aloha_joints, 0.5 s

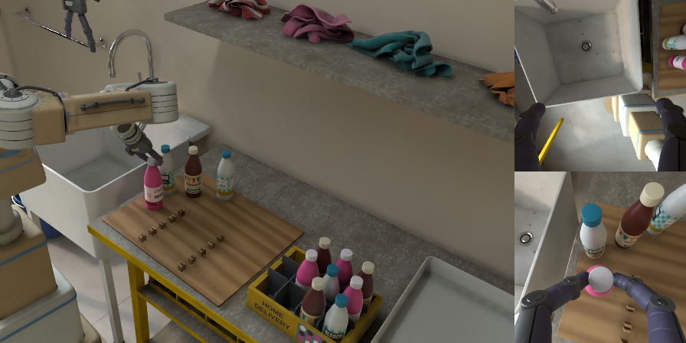R joints 84 13 -110 100 -57 -39 -116, 447 -82 191, 50 15 -85, 29 -96 0, 22, tips 0 -19 145, 0 20 146. L joints 133 18 -132 75 -77 45 -134, 454 281 454, 0 0 -100, 0 -100 0, 126, tips 0 75 146, 0 -74 147. Torso joints 678. Base. Camera -252 -1133 1051, 61 54 -58, 70 -71 7
[2.322, 0.312, -2.308, 1.301, -1.350, 0.794, -2.334, 1.00, 0.000, 0.075, 0.146, 0.000, -0.074, 0.147, 1.469, 0.228, -1.912, 1.753, -0.997, -0.673, -2.024, 0.17, 0.000, -0.019, 0.145, 0.000, 0.020, 0.146, 0.678, 0.000, 0.000, 0.000]

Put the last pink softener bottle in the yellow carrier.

[2.322, 0.312, -2.307, 1.303, -1.350, 0.793, -2.333, 1.00, 0.000, 0.075, 0.146, 0.000, -0.074, 0.147, 1.598, 0.289, -1.831, 1.875, -1.155, -0.580, -1.892, 0.06, 0.000, 0.002, 0.136, 0.000, -0.011, 0.131, 0.678, 0.000, 0.000, 0.000]
